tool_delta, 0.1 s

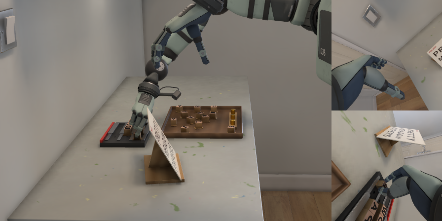R -100 507 1540, -35 94 3, -12 -1 -99, 6, tips 12 27 104, 13 52 105, 5 38 52, -8 36 47. L 23 212 1097, 0 100 0, 100 0 9, 81, tips 13 10 103, 18 -89 104, 3 -89 105, -11 -90 102. Base. Camera 540, -1 28 96, 100 4 0

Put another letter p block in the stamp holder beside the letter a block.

R500501500500500500501t500499500i500501500r500500500 L500500500 B500500500
